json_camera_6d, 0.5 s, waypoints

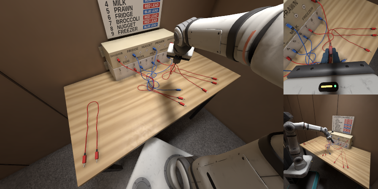R 199 -194 546, 19 8 98, 94 28 -21, 11. Base. Head 26 52. Camera 491, 0 -62 -78
{"arm": {"position": [0.199, -0.194, 0.546], "rotation": [0.290, -0.957, 0.024, 0.937, 0.279, -0.210], "gripper": 0.011}, "base": [0.000, 0.000, 0.000], "head": [0.450, 0.902]}

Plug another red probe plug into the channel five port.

{"arm": {"position": [0.128, -0.209, 0.583], "rotation": [-0.244, -0.969, 0.034, 0.952, -0.233, 0.196], "gripper": 0.000}, "base": [0.000, 0.000, 0.000], "head": [0.449, 0.902]}
